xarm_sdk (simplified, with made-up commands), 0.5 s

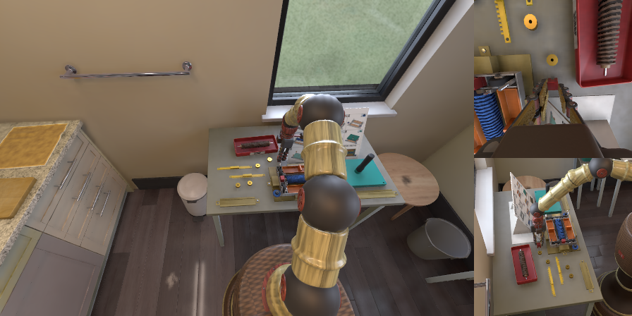R 655 -263 45, 0 0 -100, 98 -21 0, 23. Base. Camera 52 168 951, 58 -16 -80, -27 -96 0
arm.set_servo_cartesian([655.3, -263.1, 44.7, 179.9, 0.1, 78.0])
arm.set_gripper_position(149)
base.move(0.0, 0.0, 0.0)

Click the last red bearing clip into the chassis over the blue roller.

arm.set_servo_cartesian([655.0, -263.8, 64.1, 179.9, 0.1, 78.0])
arm.set_gripper_position(80)
